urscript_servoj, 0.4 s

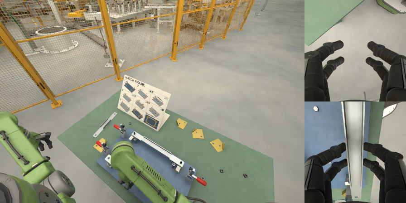R joints -57 -29 79 57 53 -139 -40, 282 116 986, 0 -1 -100, -87 49 0, 26, tips 19 -22 146, 18 21 145, -18 21 145, -18 -22 145. L joints 54 -6 70 54 75 -165 45, 336 552 1060, 0 -1 -100, -91 -41 0, 45, tips 18 31 146, 18 -30 146, -18 -31 146, -18 31 146. Torso joints 823. Base. Camera 114 8 1673, 71 4 -70, 6 -100 0
servoj([-1.0015, -0.5002, 1.3731, 1.0034, 0.9193, -2.4180, -0.7011]) # right
rq_move(202) # right
set_thumb([0.019, -0.022, 0.146]) # right
set_index([0.018, 0.021, 0.145]) # right
set_middle([-0.018, 0.021, 0.145]) # right
set_ring([-0.018, -0.022, 0.145]) # right
servoj([0.9469, -0.1026, 1.2239, 0.9391, 1.3145, -2.8776, 0.7863]) # left
rq_move(164) # left
set_thumb([0.018, 0.031, 0.146]) # left
set_index([0.018, -0.030, 0.146]) # left
set_middle([-0.018, -0.031, 0.146]) # left
set_ring([-0.018, 0.031, 0.146]) # left
set_torso([0.823])
set_base([0.000, 0.000, 0.0000])

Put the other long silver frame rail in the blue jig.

servoj([-1.0148, -0.4877, 1.3173, 1.0179, 0.8794, -2.3537, -0.7311]) # right
rq_move(231) # right
set_thumb([0.019, -0.007, 0.140]) # right
set_index([0.018, -0.002, 0.136]) # right
set_middle([-0.018, 0.000, 0.137]) # right
set_ring([-0.018, 0.000, 0.137]) # right
servoj([0.9477, -0.1028, 1.2237, 0.9392, 1.3151, -2.8775, 0.7856]) # left
rq_move(163) # left
